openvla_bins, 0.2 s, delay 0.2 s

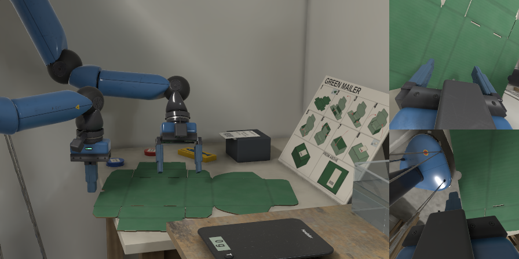R -263 147 1534, 0 97 23, 100 1 -1, 0. L -41 105 1608, 4 97 -23, -98 -1 -21, 94. Base. Camera 1379, 0 -97 -23

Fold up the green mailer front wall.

128 128 128 128 128 128 1 128 141 129 127 131 127 255 128 128 128
